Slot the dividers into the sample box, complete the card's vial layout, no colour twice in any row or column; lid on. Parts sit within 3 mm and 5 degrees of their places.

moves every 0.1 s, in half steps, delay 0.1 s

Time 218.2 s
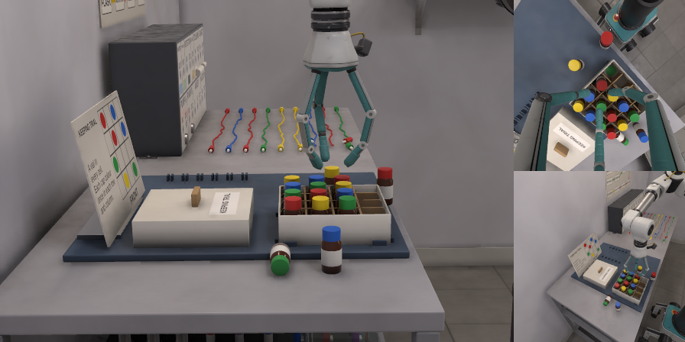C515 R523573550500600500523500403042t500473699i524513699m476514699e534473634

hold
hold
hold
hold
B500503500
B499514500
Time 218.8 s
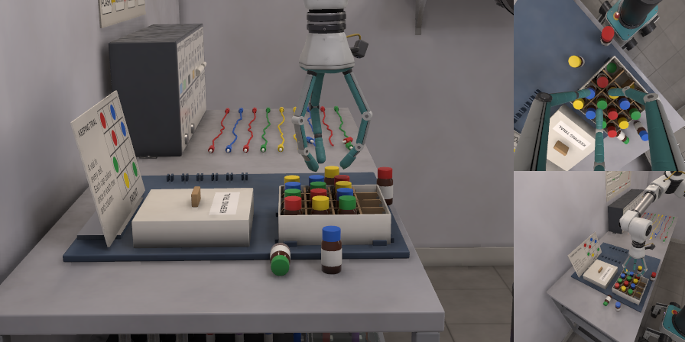C515 R522574549500600500523500403042t500473699i524513699m476514699e533474633

B498528500
B498543500
B498554500
B497560500
B497561500
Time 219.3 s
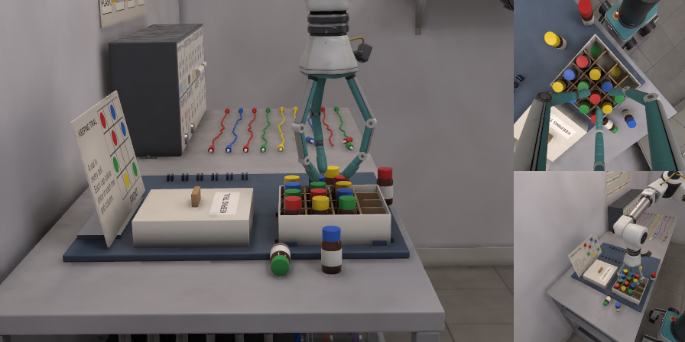C515 R521574529500600500523500403042t500473699i524513699m476514699e532474614

B497558500
B497551500
B497541501
B498528501
B500514500
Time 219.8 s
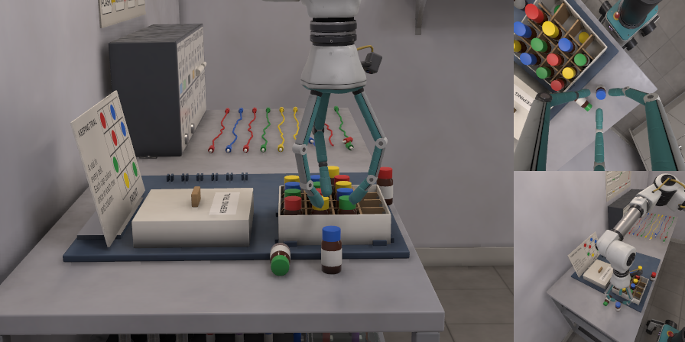C515 R520574500500600501523501403042t500473699i524513699m476514699e531474587

hold
hold
hold
hold
hold
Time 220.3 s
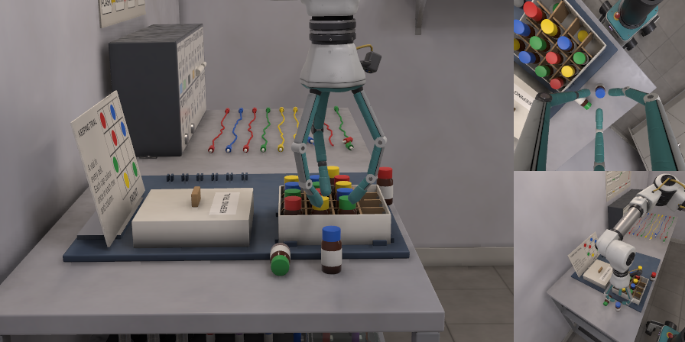C515 R520574501500600500522500403042t500473699i524513699m476514699e531474585

hold
hold
hold
hold
R502518500
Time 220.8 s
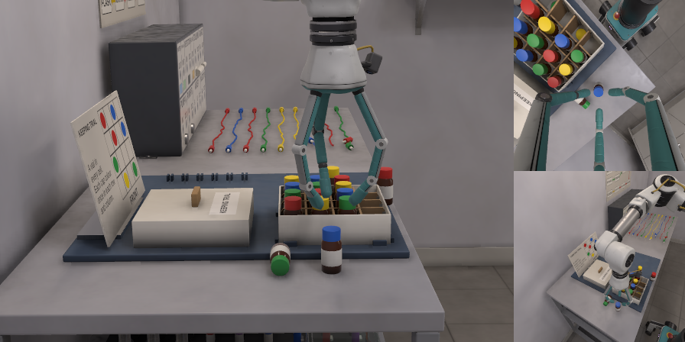C515 R520574500500600500523500403042t500473699i524513699m476514699e531474583

R500536500
R500544502
R500540502
R500534500
R502532498
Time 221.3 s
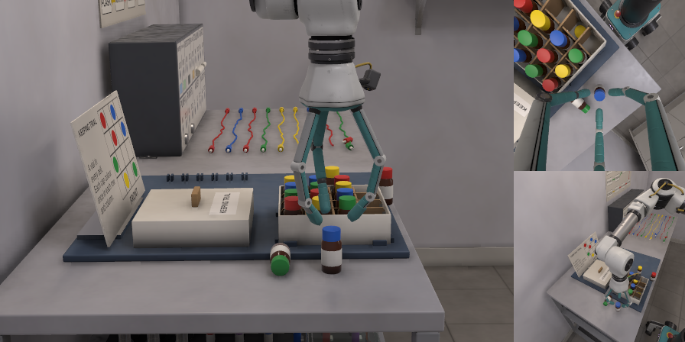C515 R520580500500600500523500403042t500473699i524513699m476514699e530477583

R502526498
R500520498
R500512498
hold
hold
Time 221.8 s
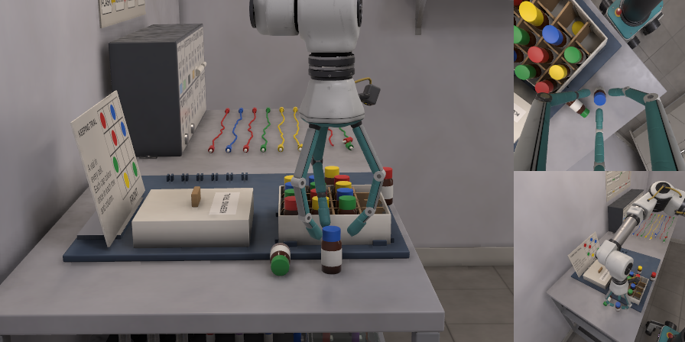C515 R520585500500600500523500403042t500473699i524513699m476514699e529479582

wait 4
R503498497
hold
hold
Rt500504500i496498500m504498500
hold
Rt500504500m504498500
Rt500504500i497498500m504498500
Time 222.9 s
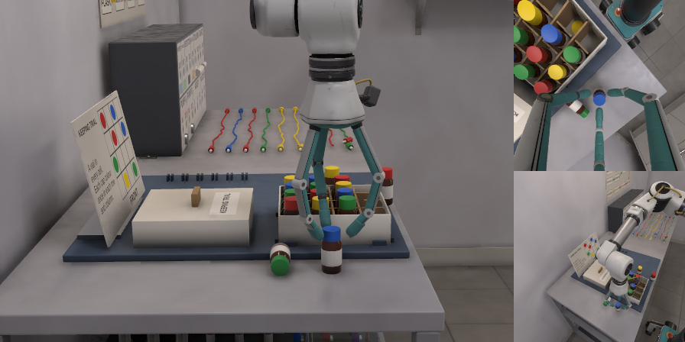C515 R520585500500600500523500403036t500476699i521512699m479512699e529480582

Rt500504500i497498500m504498500
Rt500504500i497498500m504498500
Rt500504500i497498500m504498500
Rt500504500i497499500m504498500
Rt500504500i497499500m504497500
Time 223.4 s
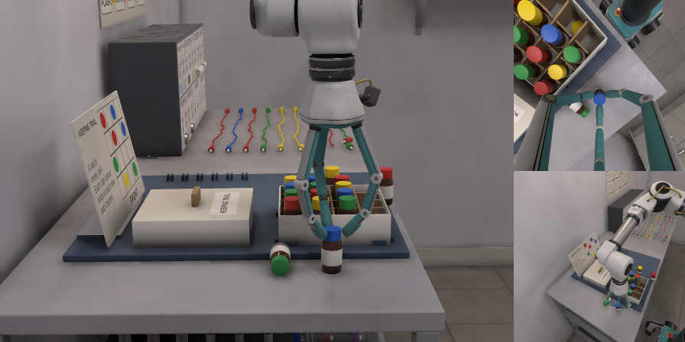C515 R520585500500600500523500403024t500482699i517509699m484509699e529480582

Rt500499500i499500500m501499500
Rt500504498i493496498m507495497
Rt500510496i487492495m514492494
Rt500514496i483490494m517490493
hold
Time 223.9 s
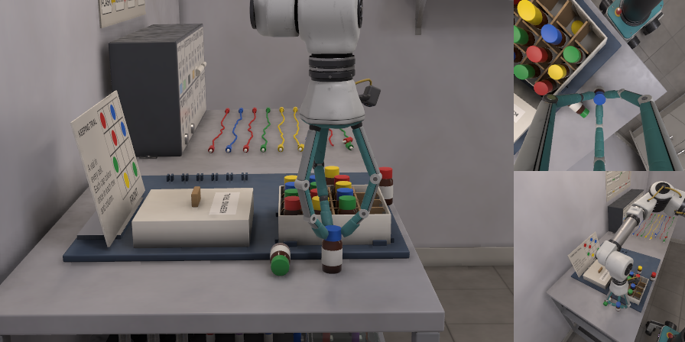C515 R520585500500600500523500403020t500484698i515508699m486508699e529480582

hold
Rt500509497i486492495m514492495
Rt500507498i489494496m511494496
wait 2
R502480498t500509497i487493495m513493495
R502458498
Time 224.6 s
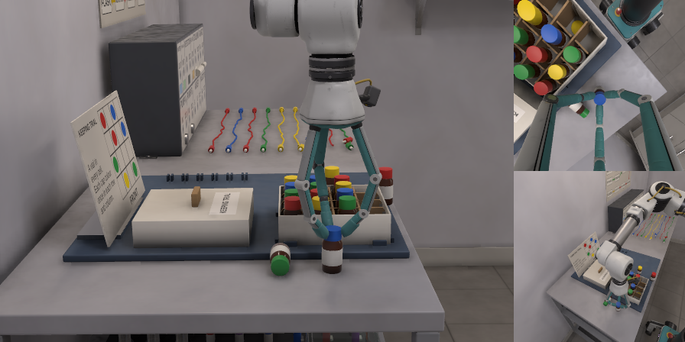C515 R520585500500600500523500403020t500484699i515508699m486508699e529480582

R507424504m514492495
R514400511500502500500i486492495
R525388524
R538394542
R554420560
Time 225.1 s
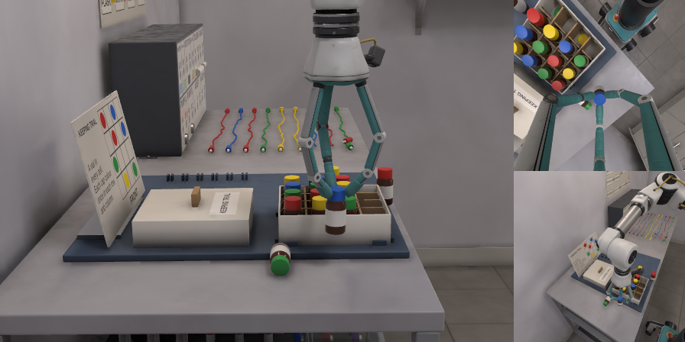C515 R522569502500600500522500402020t500484699i515508699m486508699e532472586

R568448577
R575476583
R571496582
R559518565
R541534544
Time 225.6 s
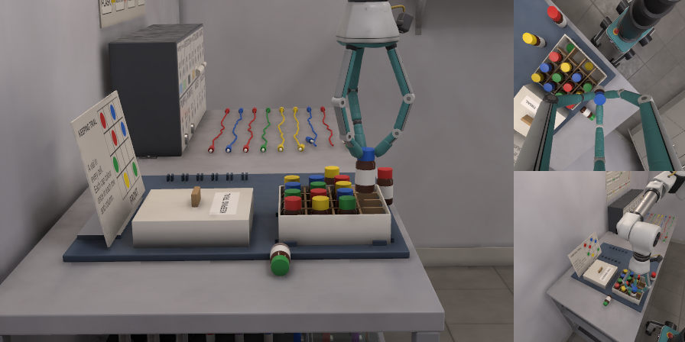C515 R534562518500600499522500402020t500484699i515508699m486508699e538464602

R523540524
R511536507
R506524501
hold
R502504498
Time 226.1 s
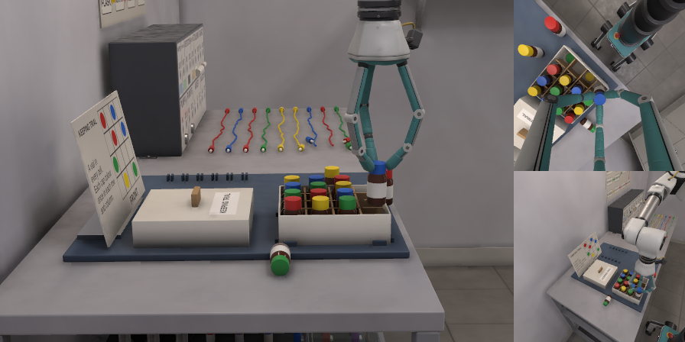C515 R538568522500600500522500402020t500484699i515508699m486508699e538467606

hold
hold
R498500498t500508497i487494495m512493495
R498504498t500506498i489495496m510495496
R498510498t500505499i491495497m509495497
R498518498t500504499i492496497m508496497
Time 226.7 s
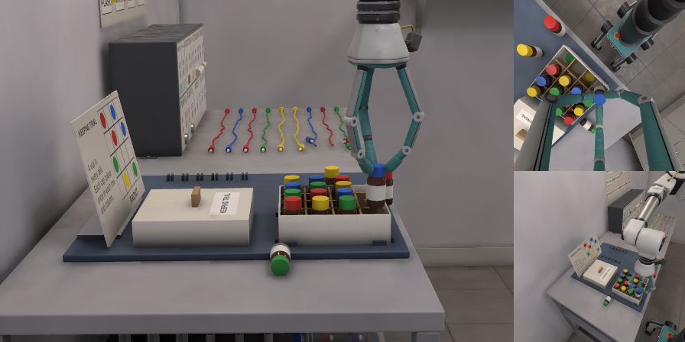C515 R538569522500600500522500402020t500484698i515508699m486508699e538467606

R500530498i493496497m507497498
R500540498t500504499i493497498
R502546498i494497498m506497498
R502548498e489518493
R502540498t500503499e491516494
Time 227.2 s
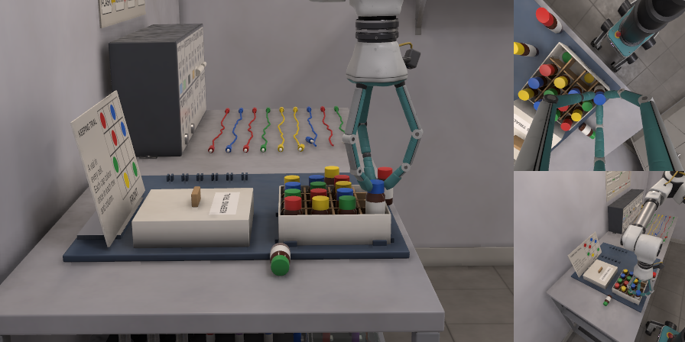C515 R538576522500600500522500402021t500484699i516508699m486509699e536470605

R501530496m505497498
R502518498
hold
hold
Rm506498499
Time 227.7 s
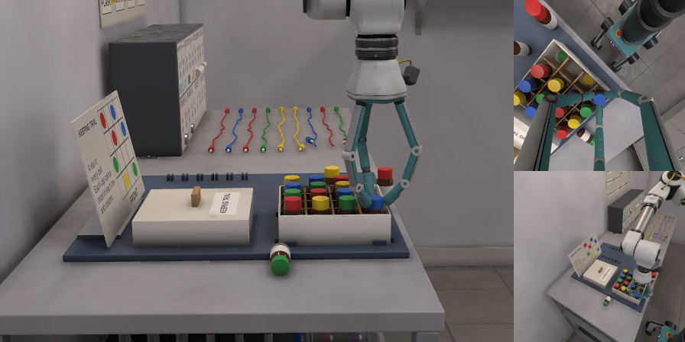C515 R537581522500600500522500402021t500483699i515508699m486508699e535472603

hold
hold
R500502498t500501500i497499499m503499499
Rt500499500i500499500m500500499
Ri501500500m499500500
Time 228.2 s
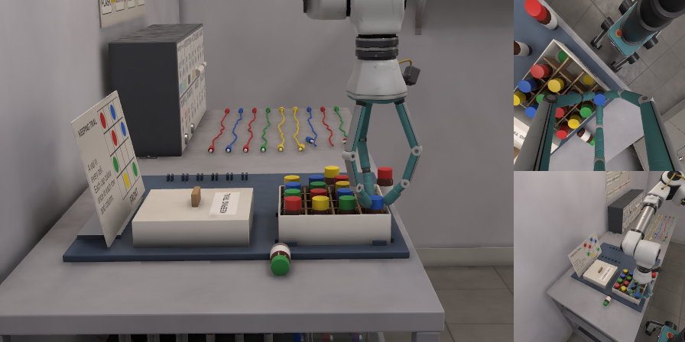C515 R537581522500600500522500402022t500483699i516509699m485509699e535472603

R502496498t500498500i502501500m499501500
R502478500t500498500m498501500
R500460508t500497500i502502500m497501500
R495444532t500492500i506504500m493504500
R488440563m493504500
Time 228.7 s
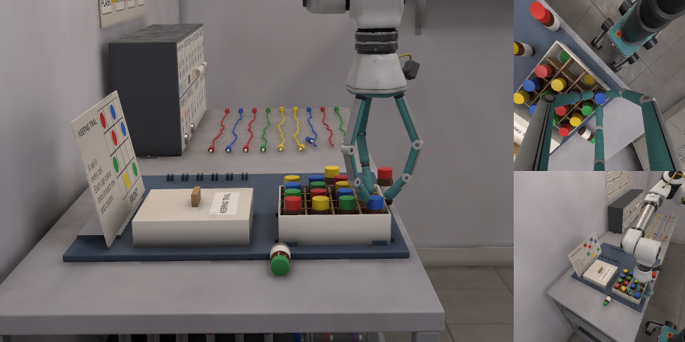C515 R537578523500600500522500402028t500480699i518510699m482510699e536472604

R481450598t500494500
R476464624
R474480640t500499501i501501501
R471490645e581522638
R474498642e584526626
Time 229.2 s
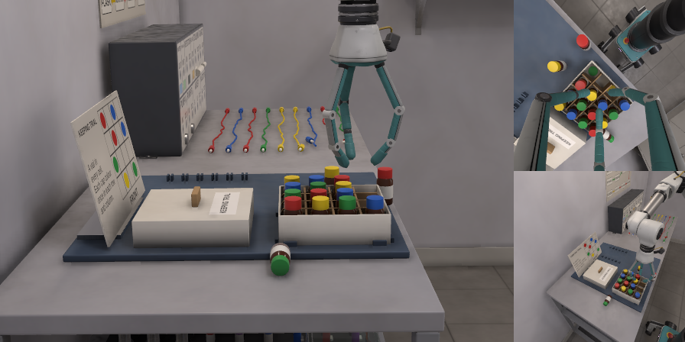C515 R533570544500600499522499402043t500472699i524514699m476514699e546470625

R476502632e583528611
R480508614e572532590
R483516592502498500500e560528571
R488522561e537526545
R494524536
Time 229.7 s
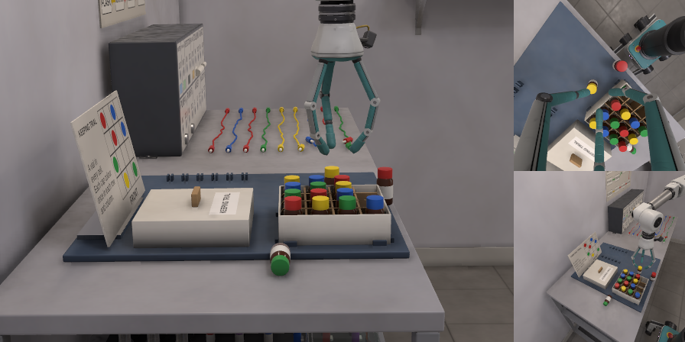C515 R528572568500600499522499402043t500472700i524514700m476514699e561475646

R497518514
hold
hold
hold
R502498498
hold
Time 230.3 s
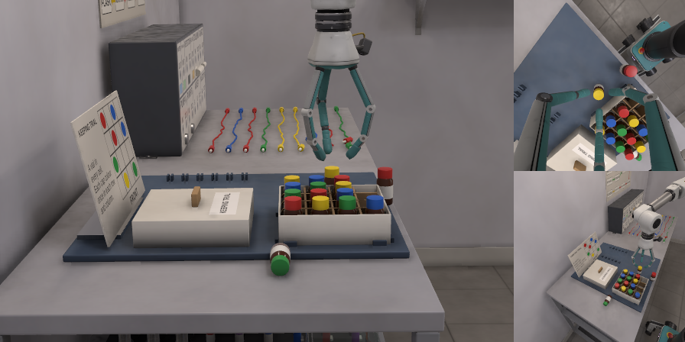C515 R527575571500600500523500403043t500472700i524514700m476514699e562478648

R502500498t500504500i497498500m502499501
R500510498t500506500i495497500m504498501
R498520498t500506500i495497500m504498500
R498530498t500506500i495497500m505497500
R498532498t500506500i495497500m505497500
R500530498t500506500i495497500m505497500
